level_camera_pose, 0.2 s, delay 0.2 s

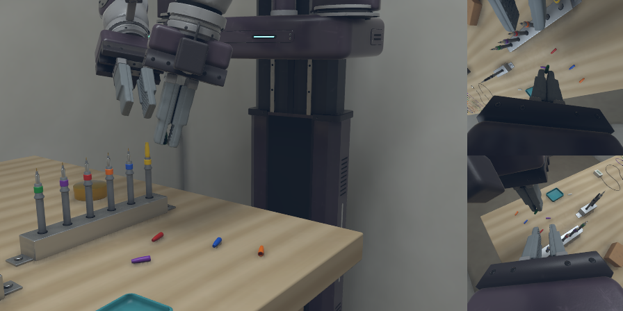R -130 82 681, 22 62 -76, -89 -19 -41, 20. L -81 110 600, -26 96 -11, 94 28 20, 6. Camera 251, 0 22 98, 100 1 0
R467520420522562424411481459020 L480527400474596489594528520006

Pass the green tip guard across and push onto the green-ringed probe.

R467522418523542412412470463020 L473520405467595501588530536006
